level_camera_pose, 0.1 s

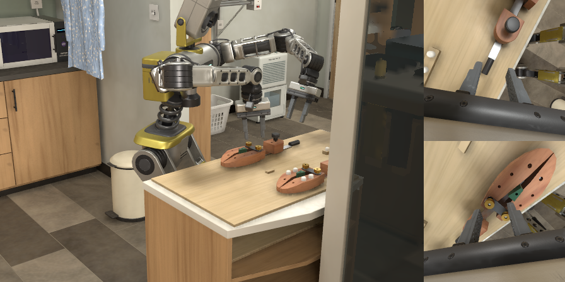R 147 608 1803, 10 99 7, -99 10 -6, 44. L 308 594 1960, -29 92 -25, -80 -10 59, 42. Base. Camera 712, 0 33 94, 100 -1 0
R537652701510599507401510494044 L577649740471592475420490559042 B500500500

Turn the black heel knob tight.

R534652700515598512414519453044 L574648738475594478404479519042
